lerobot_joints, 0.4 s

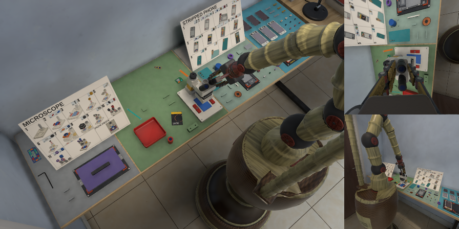R joints 11 -13 30 133 -2 5 92, 440 -77 1041, 42 -8 -91, -89 17 -42, 36. Torso joints 280. Base. Camera 119 619 2092, 29 -35 -89, -73 -68 3
{"j1.pos": 10.7, "j2.pos": -12.8, "j3.pos": 29.7, "j4.pos": 133.2, "j5.pos": -1.7, "j6.pos": 4.7, "j7.pos": 92.0, "grip.pos": 27, "t1.pos": 280.0, "forward.pos": 0.0, "left.pos": 0.0, "turn_left.pos": 0.0}

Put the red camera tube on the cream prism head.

{"j1.pos": 4.6, "j2.pos": -16.9, "j3.pos": 25.2, "j4.pos": 133.7, "j5.pos": -8.6, "j6.pos": 15.8, "j7.pos": 93.6, "grip.pos": 31, "t1.pos": 280.0, "forward.pos": 0.0, "left.pos": -0.1, "turn_left.pos": 0.0}
